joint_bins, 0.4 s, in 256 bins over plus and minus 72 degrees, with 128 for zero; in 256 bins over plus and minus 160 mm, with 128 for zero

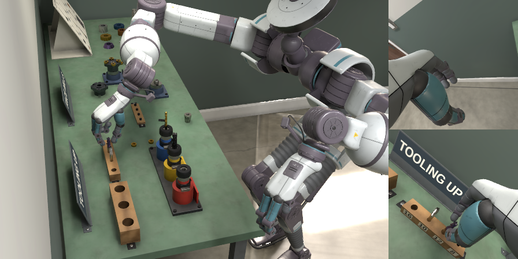R joints 139 44 -103 107 -121 69 -105, 829 -130 903, 6 -1 -100, 100 -5 6, 8, tips 22 39 153, 24 79 154, 9 54 93. L joints 142 86 -84 114 73 -83 44, 661 531 1035, 0 1 -100, -95 -31 0, 62, tips 21 -17 154, 34 -99 155, 9 -99 155. Torso joints 279. Camera 1293 1104 1851, -45 -69 -57, -85 53 4

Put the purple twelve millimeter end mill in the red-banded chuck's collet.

128 128 128 128 128 128 128 0 128 133 128 128 124 128 128 128 128 128 128 128 128 128 128 128 134 128 128 128 128 128 128 128 128 128 128
